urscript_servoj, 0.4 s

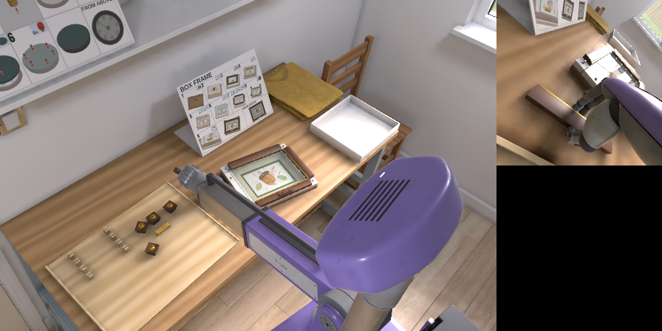R joints -3 75 216 -37 -74 94, 754 -69 15, 0 2 -100, 16 -99 -2, 28, tips 15 24 122, 24 67 123, 7 67 123, -9 32 78, -18 32 70. Torso joints 697. Base. Camera -173 553 1390, 52 -44 -73, -60 -80 6
servoj([-0.0510, 1.3104, 0.216, -0.6525, -1.2974, 1.6429])
rq_move(178)
set_thumb([0.015, 0.024, 0.122])
set_index([0.024, 0.067, 0.123])
set_middle([0.007, 0.067, 0.123])
set_ring([-0.009, 0.032, 0.078])
set_little([-0.018, 0.032, 0.070])
set_torso([0.697])
set_base([0.000, 0.000, 0.0000])

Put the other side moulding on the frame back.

servoj([-0.0501, 1.3158, 0.215, -0.6494, -1.3003, 1.6390])
rq_move(224)
set_thumb([0.016, 0.038, 0.119])
set_index([0.023, 0.059, 0.122])
set_middle([0.006, 0.063, 0.121])
set_ring([-0.009, 0.030, 0.073])
set_little([-0.016, 0.031, 0.065])
set_base([0.000, 0.000, -0.0002])
